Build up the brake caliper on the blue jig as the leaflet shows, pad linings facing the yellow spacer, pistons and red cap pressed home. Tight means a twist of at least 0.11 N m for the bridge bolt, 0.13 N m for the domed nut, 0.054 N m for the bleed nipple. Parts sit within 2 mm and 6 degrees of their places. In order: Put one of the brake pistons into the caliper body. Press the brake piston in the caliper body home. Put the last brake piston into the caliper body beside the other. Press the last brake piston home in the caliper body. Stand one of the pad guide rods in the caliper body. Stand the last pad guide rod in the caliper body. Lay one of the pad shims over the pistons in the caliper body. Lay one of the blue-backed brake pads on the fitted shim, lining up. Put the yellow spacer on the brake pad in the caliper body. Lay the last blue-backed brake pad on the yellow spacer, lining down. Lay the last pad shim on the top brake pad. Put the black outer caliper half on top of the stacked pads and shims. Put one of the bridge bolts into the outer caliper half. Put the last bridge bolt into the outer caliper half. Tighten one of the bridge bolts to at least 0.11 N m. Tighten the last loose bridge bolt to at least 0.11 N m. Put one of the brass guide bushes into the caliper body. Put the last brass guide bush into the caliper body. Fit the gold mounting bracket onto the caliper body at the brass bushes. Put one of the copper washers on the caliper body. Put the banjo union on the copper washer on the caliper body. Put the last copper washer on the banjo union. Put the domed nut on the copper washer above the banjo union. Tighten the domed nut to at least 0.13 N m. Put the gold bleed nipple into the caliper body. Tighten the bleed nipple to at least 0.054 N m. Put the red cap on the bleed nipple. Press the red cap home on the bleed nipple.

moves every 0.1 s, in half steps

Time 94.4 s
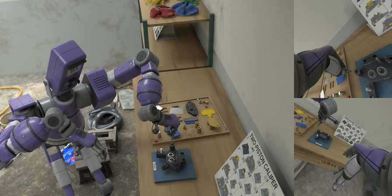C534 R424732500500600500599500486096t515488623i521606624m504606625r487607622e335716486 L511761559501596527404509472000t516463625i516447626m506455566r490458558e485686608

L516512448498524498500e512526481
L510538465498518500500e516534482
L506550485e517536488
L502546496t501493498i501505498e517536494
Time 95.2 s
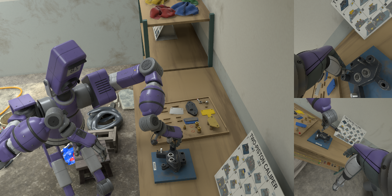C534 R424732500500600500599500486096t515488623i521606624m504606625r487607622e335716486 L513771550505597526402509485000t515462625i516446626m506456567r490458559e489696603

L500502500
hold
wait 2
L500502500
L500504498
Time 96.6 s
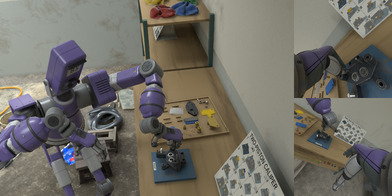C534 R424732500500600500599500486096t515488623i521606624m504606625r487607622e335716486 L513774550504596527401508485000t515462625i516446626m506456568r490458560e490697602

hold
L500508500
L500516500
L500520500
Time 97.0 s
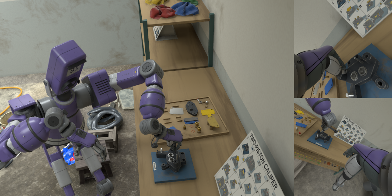C534 R424732500500600500599500486096t515488623i521606624m504606625r487607622e335716486 L513776550504596527401508485000t515462625i516446626m506456568r490458560e490697601

L500518500
L500512500
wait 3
Lt500497499i500503499
L500500500500502500500t500499500i500501500
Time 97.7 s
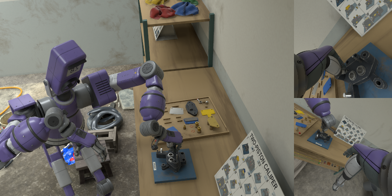C534 R424732500500600500599500486096t515488623i521606624m504606625r487607622e335716486 L513778550504596527401508485000t515462625i516446626m506456568r490458560e490698601

L500500500500500500500t500501500i500499500
Lt500502500i500498500
L500496500t500502500i500498500
L500488500t500503500i499497500
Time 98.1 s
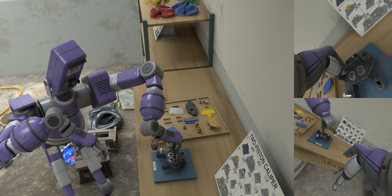C534 R424732500500600500599500486096t515488623i521606624m504606625r487607622e335716486 L513777550504596527401508485000t515464625i516444626m506456568r490458560e490698601

L500476500t500505500i499494500m500500502r500501502
L500472500t500503499i499495499r500501504
L500480500m500499503r500501504
Lm500500502r500501503
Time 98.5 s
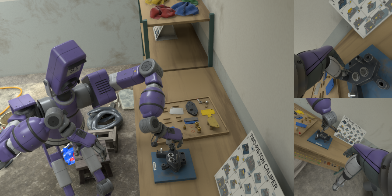C534 R424732500500600500599500486096t515488623i521606624m504606625r487607622e335716486 L513773550504596527401508485005t515468624i515439625m507456570r490459564e489696602

Lm500500502r500500502
Lm500500502
Lm500500502r500500501
Lt500501501i500498501
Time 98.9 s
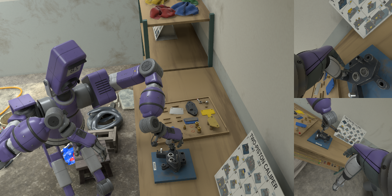C534 R424732500500600500599500486096t515488623i521606624m504606625r487607622e335716486 L513773550504596527401508485005t515468624i515438625m507456573r490459566e489696602

Lt500509502i499489502
Lt500524503i499473502
Lt500537500i500463499m500500501
Lt500536497i501467496
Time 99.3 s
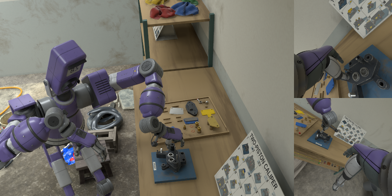C534 R424732500500600500599500486096t515488623i521606624m504606625r487607622e335716486 L513773550504596527401508485039t515488627i514413628m507456573r490460566e489696602

Li501481496
hold
hold
hold
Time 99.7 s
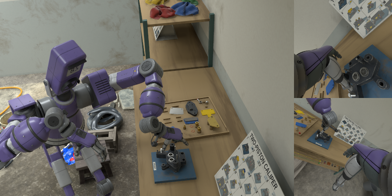C534 R424732500500600500599500486096t515488623i521606624m504606625r487607622e335716486 L513773550504596527401508485071t515512623i515395624m507456574r490460566e489696602

hold
L501486508498504500500t500496501i500501500
L502476516498510502500t500489502i500506502
L504482536496518502500t500485501i500511502
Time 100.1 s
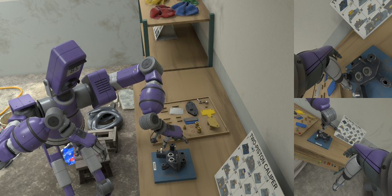C534 R424732500500600500599500486096t515488623i521606624m504606625r487607622e335716486 L513770552504597525401507489064t515505624i515398625m507456574r490460566e490695605

L506498552496526504500t500486497i500515499
L507510574495536507500t500490493i500512497
L508512584493542507500t500491488i500509491
L506514586493544507500t500497494
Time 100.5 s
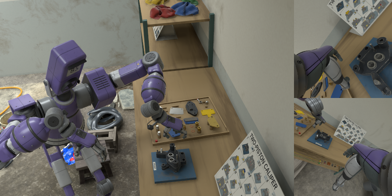C534 R424732500501600500599500486096t515488623i521606624m504606625r487607622e335716486 L515771567506598520401503516040t515490616i515415620m507456574r490460566e492701630

L507512580493542509500t500496493i500504492
L506512570495538509500t500498496i500503494
L503514564497536508500t500494495i500503501m500500499r500500499e455696598
L503514564499534508500t500499498i500502497m499500500r500500501e442670569
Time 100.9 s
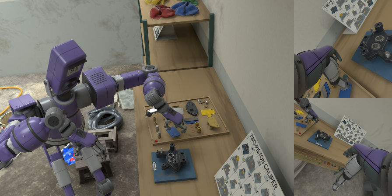C534 R424732500501600500599500486096t515488623i521606624m504606625r487607622e335716486 L516774581505599514409499542034t515486611i515418615m507456574r490460565e486733658

L509516575499538508500t500498500i500502500r500500499e424642559
L510514585499542508500t500498500i500504498m500500497r500500497
L511516593499546510500t500501500i500499499m501500500r500500499
L511516591499548512500t500501500i500500499m500500501r500500501
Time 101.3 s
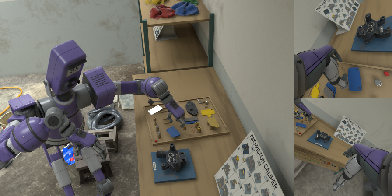C534 R424732500501600500599499486096t515488623i521606624m504606625r487607622e335716486 L517777598502599511426495567032t515485611i515421613m507456573r490460564e470759668

L510514589501548512500t500498500i500502499m500500499r500499500
L509514592503550510500t500501500i500499499m500500501r500500502
L508514590503550510500r500500501
L510514587503548512500
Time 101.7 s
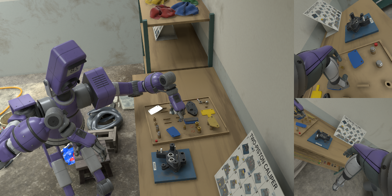C534 R424732500501600500599500486096t515488623i521606624m504606625r487607622e335716486 L519779617498599511454489588033t515486611i515420612m506456574r490460566e460764672

L510514587505548511500
L510514589507548509500
L508514588507550509500e506464517
L508514590507550509500e509448523
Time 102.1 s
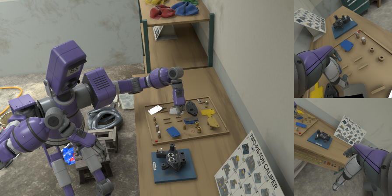C534 R424732500501600500599500486096t515488623i521606624m504606625r487607622e335716486 L521783636496599516488484598034t515487611i515419612m506456574r490460566e460760675

L507514580507544507500e511440523
L508512570507538505500e508442519
L506516550506528503500e509458511
L503522530504518502500e504484504
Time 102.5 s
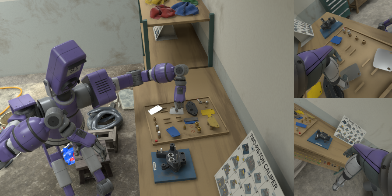C534 R424732500501600500599500486096t515488623i521606624m504606625r487607622e335716486 L522786649496598520513480597034t515487611i515419612m506456574r490460566e462750679

L502522514502508502500e500494502
L501514506
L500508500502500500500
hold
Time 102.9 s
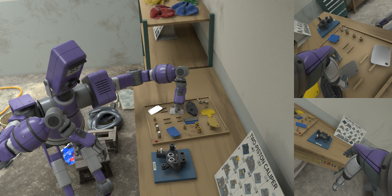C534 R424732500500600500599500486096t515488623i521606624m504606625r487607622e335716486 L522788650496598521515479597034t515487611i515419612m506456574r490460566e462749679

hold
hold
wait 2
Le499484506
Le499464512
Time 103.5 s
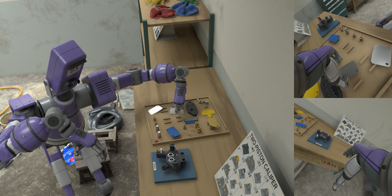C534 R424732500500600500599500486096t515488623i521606624m504606625r487607622e335716486 L522788650496598521515479597034t515487611i515419612m506456574r490460566e462748680

Le500454514
Le499454512
Le499454510
Le497458508
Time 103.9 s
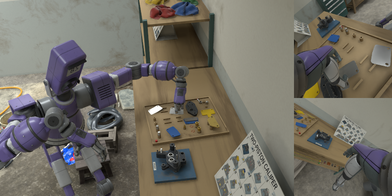C534 R424732500500600500599500486096t515488623i521606624m504606625r487607622e335716486 L522788650496598522515479597034t515487611i515419612m506456574r490460566e461738682

Le501458506
Re500500502 Le502458504
Le500460502
hold
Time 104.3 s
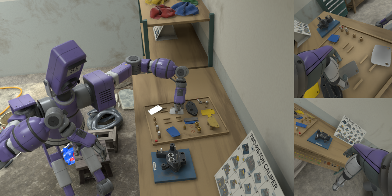C534 R424731500501600500599499486096t515488623i521606624m504606625r487607622e335716486 L522788650497598521515479597034t515487611i515419612m506456574r490460566e462730683

hold
hold
hold
L491508507500500498500
L483518512500500496500e474520515
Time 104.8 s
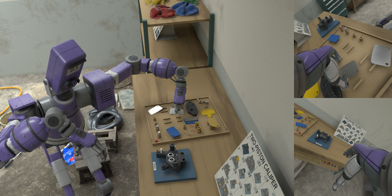C534 R424732500500600500599500486096t515488623i521606624m504606625r487607622e334716486 L522789650497598521515479597034t515487611i515419612m506456574r490460566e461729683

L485526512500498496500e478528515
L493528509e486532504
L499528506
L501528506
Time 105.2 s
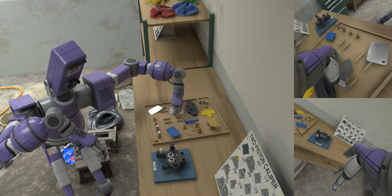C534 R424732500500600500599500486096t515488623i521606624m504606625r487607622e335716486 L520794652499598521513479597034t515487611i515419612m506456574r490460566e458735685

L500518504
hold
hold
hold
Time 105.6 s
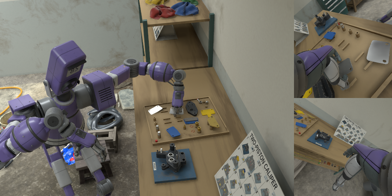C534 R424732500501600500599500486096t515488623i521606624m504606625r487607622e335716486 L520796652499598520513480597033t515487611i516420610m506456574r490460566e458735685

Li499498502
L501510506
hold
Li499498503
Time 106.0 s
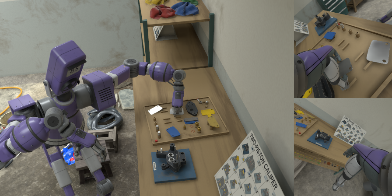C534 R424732500501600500599499486096t515488623i521606624m504606625r487607622e335716486 L520796652499598520513481597034t515487611i515420610m506456574r490460566e458735685

L500510504i499498503
hold
Lt500498497i500502499
Lt501496496i501504498
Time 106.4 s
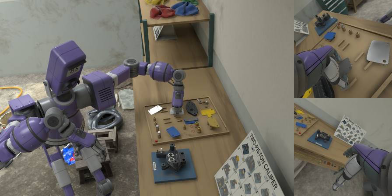C534 R424732500501600500599500486096t515488623i521606624m504606625r487607622e335716486 L520796652498598520513481597033t515487610i515421610m506456574r490460566e458735685

Li501504498
Lt501496498i501505499
Lt500500501i500501500
Lt500498500i500503499m500500499r500500499
Lt500496500i501505499m500500497r500500497
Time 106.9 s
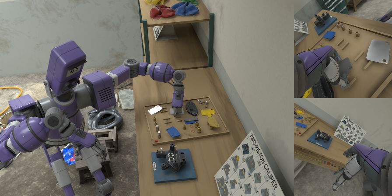C534 R424732500500600500599500486096t515488623i521606624m504606625r487607622e335716486 L520796652499598521513480597029t516483607i516422607m506456574r490460566e458735685

hold
Lt500494499i501507499m500500497r500500497
L500498502m500500497r500500497
L500488500t500495499m500500497
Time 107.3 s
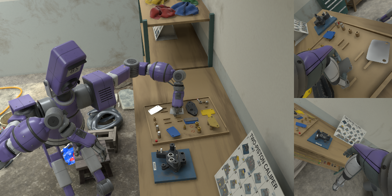C534 R424732500500600500599500486096t515488623i521606624m504606625r487607622e335716486 L520796652499598521513479597028t516482607i516423608m507456570r490460562e458735685

L500476500t500497499i500505499m500500497r500500497
L500468498
L500474498t500496499m500500497r500499498
L500484500e498504500
